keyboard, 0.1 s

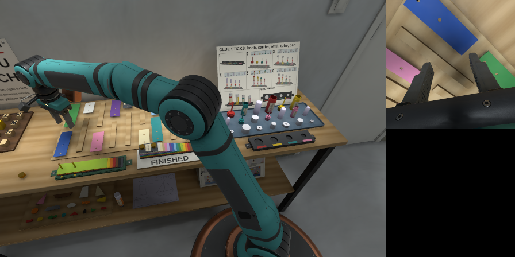R -495 578 597, 0 100 0, -92 0 39, 54. Camera 1448, 2 71 71, 100 -2 0

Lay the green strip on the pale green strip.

> a9 f10 w20 q7
